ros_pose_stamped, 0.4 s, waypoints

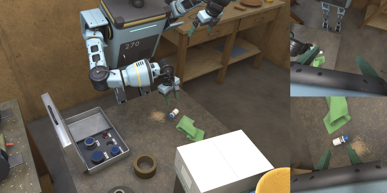R 507 -32 114, 11 19 -97, 15 -97 -17, 48. L 464 134 443, -42 -1 -91, -1 100 -1, 110. Base. Camera 1238 -627 930, -66 39 -65, 51 86 0
right_pose: {position: {x: 0.5068, y: -0.0324, z: 0.1145}, orientation: {x: -0.991, y: -0.068, z: -0.064, w: 0.092}}
right_gripper: {position: 0.0482}
left_pose: {position: {x: 0.4638, y: 0.1336, z: 0.4434}, orientation: {x: 0.006, y: -0.976, z: 0.004, w: 0.215}}
left_gripper: {position: 0.1100}
base: {forward: 0.0000, left: 0.0000, turn_left: 0.000}

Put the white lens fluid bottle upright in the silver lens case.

right_pose: {position: {x: 0.5096, y: -0.0376, z: 0.1061}, orientation: {x: -0.978, y: 0.128, z: 0.065, w: 0.151}}
left_pose: {position: {x: 0.4639, y: 0.1339, z: 0.4433}, orientation: {x: 0.006, y: -0.976, z: 0.004, w: 0.216}}
base: {forward: 0.0000, left: 0.0001, turn_left: 0.000}
